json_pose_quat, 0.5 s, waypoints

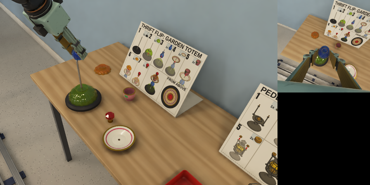R 792 359 278, 45 -13 -88, -26 -97 1, 54. Base. Camera 41 -187 807, 72 26 -64, 35 -94 1
{"arm": {"position": [0.792, 0.359, 0.278], "rotation": [0.038, 0.962, -0.125, 0.239], "gripper": 0.054}, "base": [0.000, 0.000, 0.000]}

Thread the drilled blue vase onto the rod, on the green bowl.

{"arm": {"position": [0.794, 0.375, 0.275], "rotation": [0.032, 0.962, -0.124, 0.241], "gripper": 0.044}, "base": [0.000, 0.001, 0.000]}
